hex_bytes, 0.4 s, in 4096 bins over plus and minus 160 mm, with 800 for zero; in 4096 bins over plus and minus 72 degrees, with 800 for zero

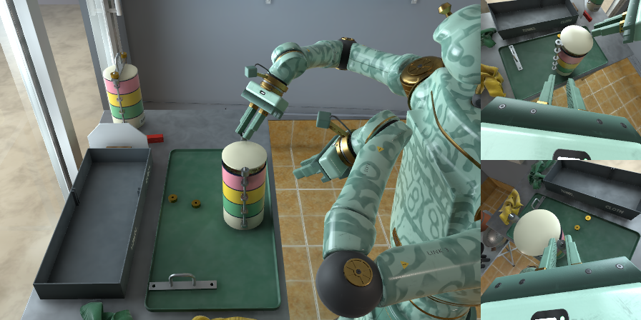R 13 665 912, -53 71 -46, -66 -1 75, 18. L 137 619 717, -58 71 39, 56 0 83, 24. Base. Camera 906, 0 64 77, 100 0 0

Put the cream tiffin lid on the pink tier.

7948038718087FB7FFFFF800800800800800800C94800800800
